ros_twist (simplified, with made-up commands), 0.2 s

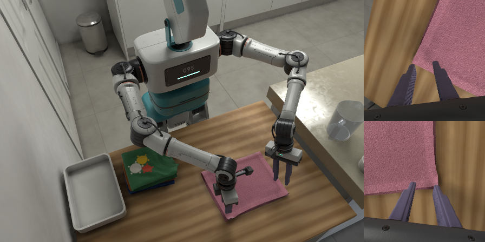R 609 -63 869, 10 6 -99, 97 -25 8, 37. L 613 196 871, 33 -2 -95, -84 -46 -28, 36. Base. Camera 951 -394 1952, -57 26 -78, 43 90 -2

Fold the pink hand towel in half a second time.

right_twist: {linear: {x: -0.080, y: -0.003, z: -0.002}, angular: {x: 0.19, y: -0.01, z: -0.61}}
right_gripper: {position: 0.037}
left_twist: {linear: {x: 0.007, y: -0.077, z: -0.008}, angular: {x: -0.08, y: 0.00, z: 0.53}}
left_gripper: {position: 0.036}
cmd_vel: {linear: {x: 0.000, y: 0.000}, angular: {z: 0.00}}
